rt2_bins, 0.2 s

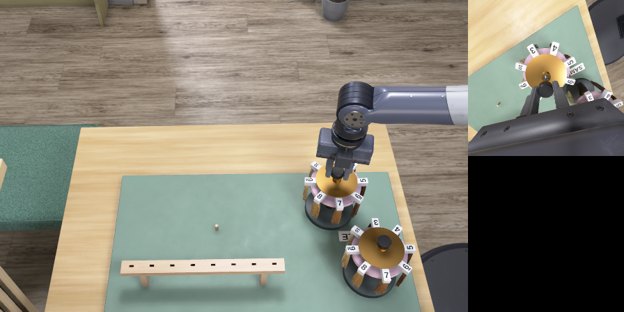R 573 -122 193, 0 0 -100, -98 22 0, 28. Base. Camera 821 539 1144, -1 -60 -80, -100 3 0

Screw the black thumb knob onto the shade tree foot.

0 127 126 127 128 128 128 203 128 128 128
